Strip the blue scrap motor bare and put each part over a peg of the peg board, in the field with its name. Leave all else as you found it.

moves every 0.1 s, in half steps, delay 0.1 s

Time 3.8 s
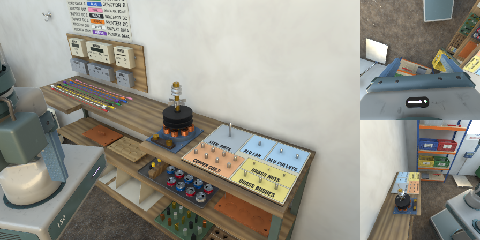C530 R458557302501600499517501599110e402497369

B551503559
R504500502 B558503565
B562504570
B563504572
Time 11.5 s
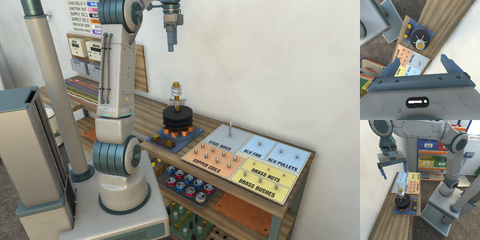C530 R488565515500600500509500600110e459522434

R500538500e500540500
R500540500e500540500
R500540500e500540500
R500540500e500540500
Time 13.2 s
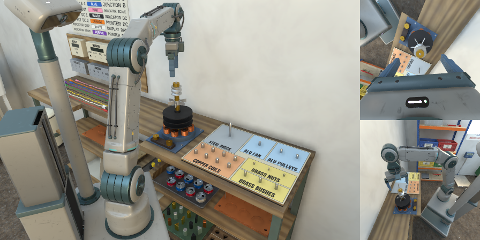C530 R488589515500600500509500600110e459549434

R503520499501500498460
R503534499500500500460
R507544499500500500476
R507548499
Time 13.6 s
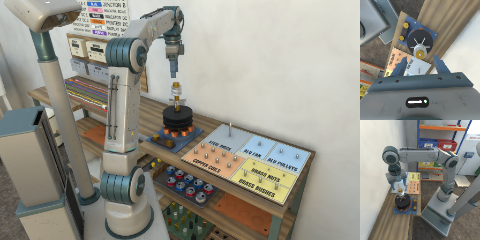C530 R489595515500600500509500600050e459549433

R505546498
R503538499502500501500
R500524500
R500510500
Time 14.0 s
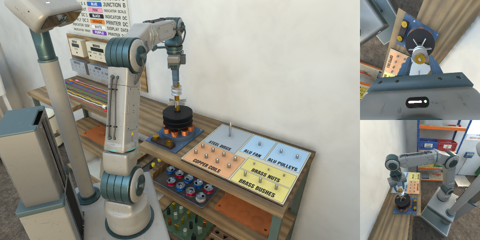C530 R490603515500600501509499600046e459548432

R500504500
hold
R500500500500500500470
hold
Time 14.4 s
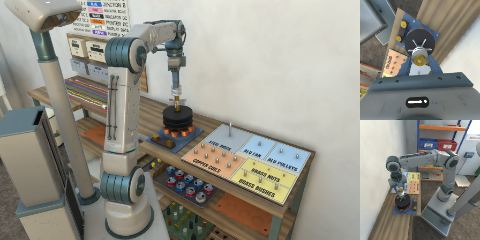C530 R490605515500600501509499600046e459548432

hold
hold
R500500500501494498500
R500500500501458498500
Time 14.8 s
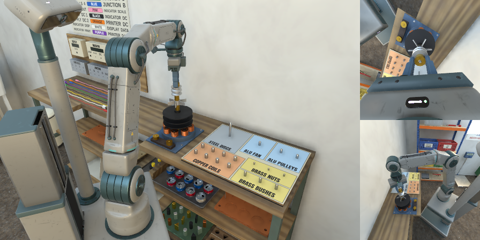C530 R490605515500600501509499600028e459548432

R500500500500418500500
R500500500500398500500
R500500500500394500500
R500500500500394500500
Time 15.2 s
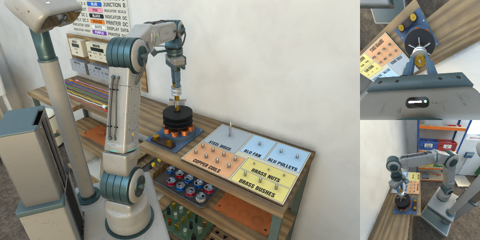C530 R490604515501600501453499588028e460548431

R500500500500396500500
R500500500498396499500
R500500500498396499500
R500500500500396500500
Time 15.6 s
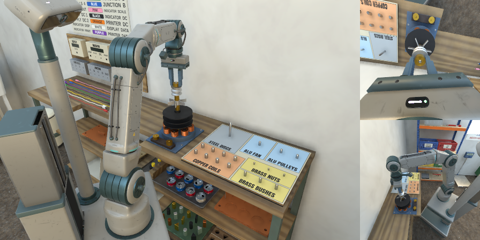C530 R490604515500600501405500530028e461548431

R500500500500396500500
R500500500500396500500
R500500500500396500500
R500500500501396498500
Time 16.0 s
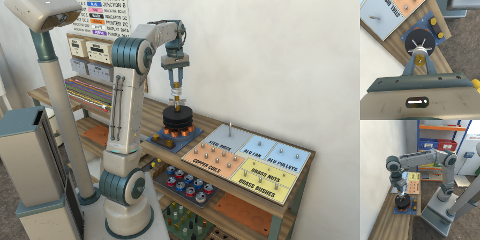C530 R490604515500600501411500455028e463548431

R500500500500396500500e500500500
R500500500500396500500
R500500500500396500500
R500500500500396500500
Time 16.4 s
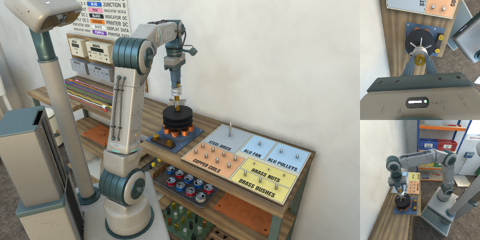C530 R490604515500600501467501406028e464548430

R500500500500396500500
R500500500500396500500
R500500500500396500500
R500500500500394500500
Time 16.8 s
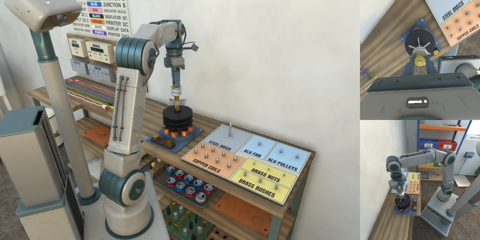C530 R490604515500600501550500414028e466549430

R500500500500400500512
R500500500500432500500
hold
R500498500500534500500
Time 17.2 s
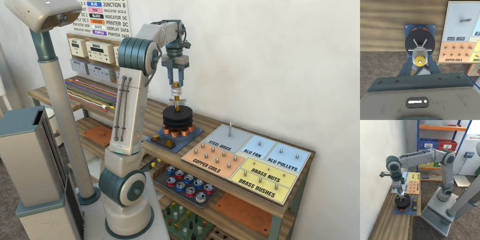C530 R490604515500600501585500448040e468549429

R500498500500586500500
R500500500500610500500
R501500498500612500500
R501500498500612500500
